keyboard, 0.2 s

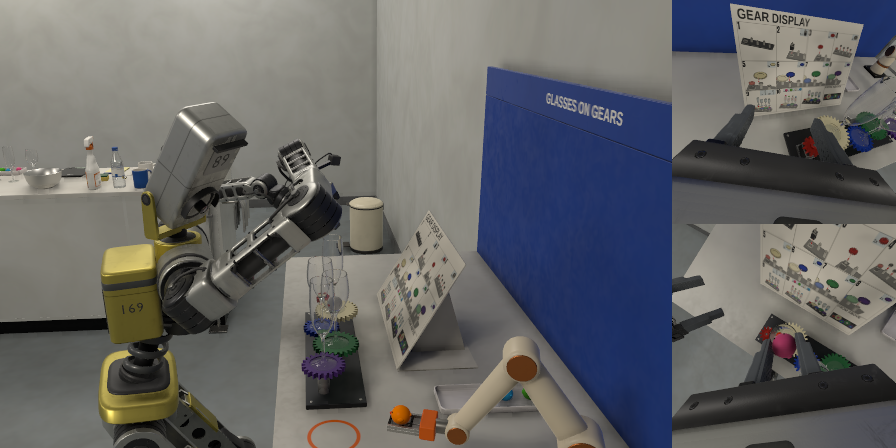R -25 450 1395, 35 87 35, 73 -1 -69, 31. L -42 528 1597, 81 50 -30, -34 0 -94, 79. Base. Camera 769, -1 31 95, 100 2 0

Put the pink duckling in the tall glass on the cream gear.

R> a1 w1 x3
